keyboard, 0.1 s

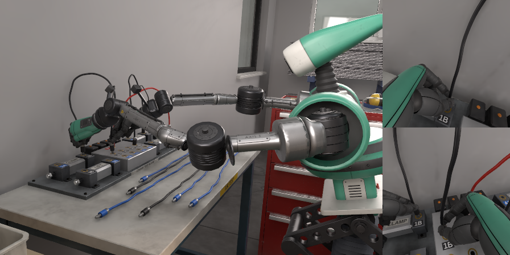R -257 307 1149, -51 77 -38, -60 0 80, 0, tips 17 40 124, 17 56 127, 7 44 69, -10 41 61, -21 40 55. L -352 308 1112, -18 77 61, 97 2 25, 0, tips 15 -39 125, 16 -57 126, 7 -44 70, -10 -41 62, -22 -40 56. Base. Camera 413, 1 21 98, 100 -5 0

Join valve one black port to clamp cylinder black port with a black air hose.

R> d2 i1 j1 L> d1 f1 s1 j1
